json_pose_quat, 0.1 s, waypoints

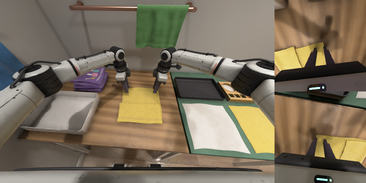R 573 -122 798, 1 11 -99, -100 7 0, 28. L 577 72 798, -1 -10 -99, 100 -8 0, 29. Base. Head 0 50. Camera 147 0 1283, 64 0 -77, 0 -100 0
{"right": {"position": [0.573, -0.122, 0.798], "rotation": [0.040, -0.681, 0.730, 0.036], "gripper": 0.028}, "left": {"position": [0.577, 0.072, 0.798], "rotation": [0.036, 0.733, 0.679, -0.038], "gripper": 0.029}, "base": [0.000, 0.000, 0.000], "head": [0.001, 0.872]}

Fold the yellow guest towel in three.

{"right": {"position": [0.573, -0.122, 0.796], "rotation": [0.038, -0.680, 0.731, 0.039]}, "left": {"position": [0.577, 0.072, 0.797], "rotation": [0.031, 0.732, 0.679, -0.043]}}
